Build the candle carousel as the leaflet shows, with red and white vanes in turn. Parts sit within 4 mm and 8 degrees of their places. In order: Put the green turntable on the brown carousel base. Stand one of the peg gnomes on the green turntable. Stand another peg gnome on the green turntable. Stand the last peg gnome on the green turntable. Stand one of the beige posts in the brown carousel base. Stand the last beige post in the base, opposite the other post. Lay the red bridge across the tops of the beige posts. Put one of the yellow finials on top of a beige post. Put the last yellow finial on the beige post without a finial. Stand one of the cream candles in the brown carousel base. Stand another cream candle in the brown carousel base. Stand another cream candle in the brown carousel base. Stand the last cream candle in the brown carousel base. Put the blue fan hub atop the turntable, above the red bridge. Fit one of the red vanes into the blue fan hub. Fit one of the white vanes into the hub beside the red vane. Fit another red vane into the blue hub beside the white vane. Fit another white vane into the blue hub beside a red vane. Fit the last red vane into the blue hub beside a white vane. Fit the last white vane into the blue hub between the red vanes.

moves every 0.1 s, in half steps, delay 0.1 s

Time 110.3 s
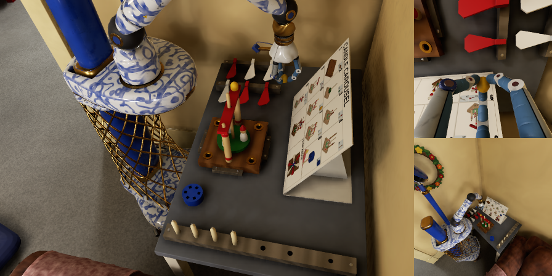C549 R541701478502600500574499568018t500485646i514508646m483510646e479588460

R454442408500480502500
R454444408500480502500
R452448408500480502500
R449450409500480500500
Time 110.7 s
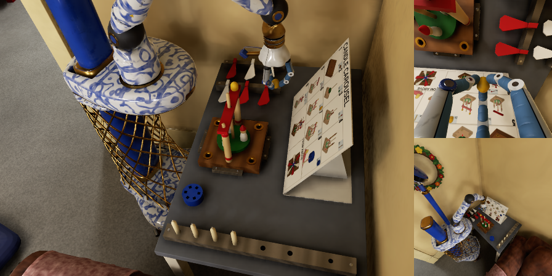C549 R531689459501600500563499578018t500485646i514508646m483510646e464579452

R446450409500478500500
R441452411500478502500e434482478
R437456412500480502500
R431462414500480500500
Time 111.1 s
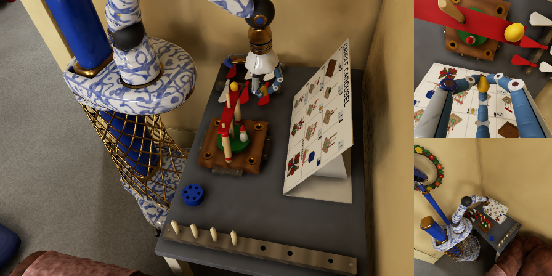C549 R520679440502600500550499587018t500485646i514508646m483510646e449574448

R424470421500484500500
R416478429500488502500
R411488438
R414502449
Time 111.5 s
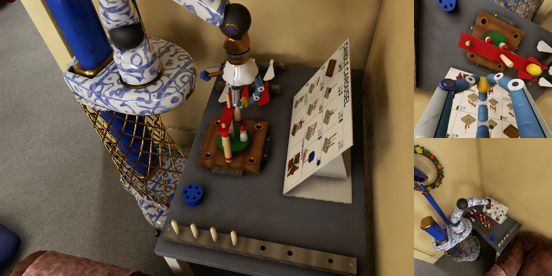C549 R504672423502600501539499592018t500485646i514508646m483510646e436570448

R435516466500500500500
R463524483
R484518495
hold
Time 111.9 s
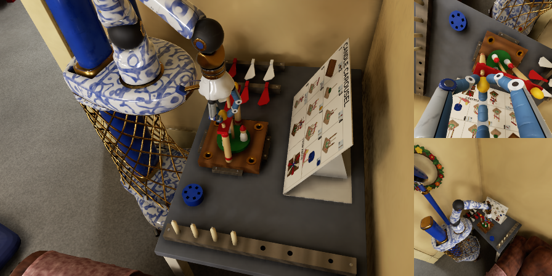C549 R490674415502600501539499592018t500485646i514508646m483510646e429568449

hold
hold
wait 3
R502502500
R502506500
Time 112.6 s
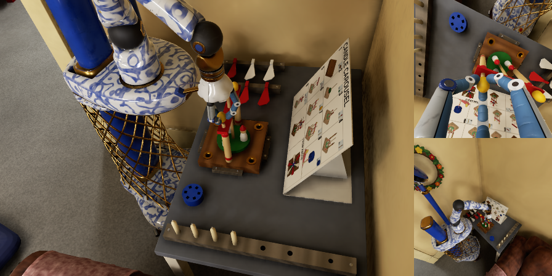C549 R490675415502600500539499592018t500485646i514508646m483510646e429569449

R502510500
R502512500
R502512498
R500512498
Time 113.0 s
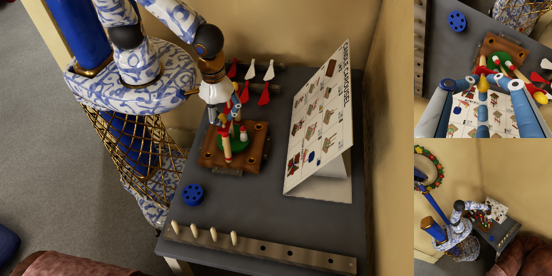C549 R490677415502600500538499592018t500485646i514508646m483510646e430569447

R500512500
R500512500
R500510500
R500510500
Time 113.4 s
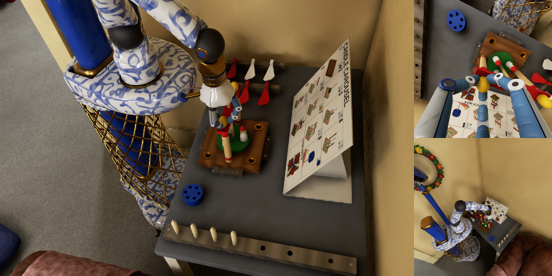C549 R490680415502600501539499592018t500485646i514508646m483510646e430570446

R500510500
R500512500
R500510500
hold
